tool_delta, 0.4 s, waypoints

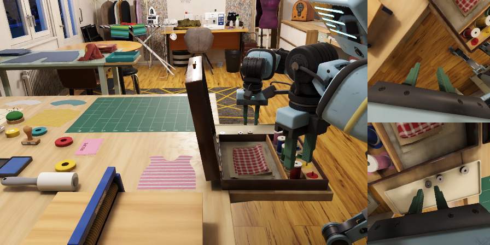R 237 465 1065, 0 100 1, -99 0 16, 27. L 234 341 571, 0 100 1, 88 0 48, 42. Base. Camera 523, -1 40 92, 100 3 0

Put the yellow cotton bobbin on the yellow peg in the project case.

R501500522500499488500 L500500500 B500500500
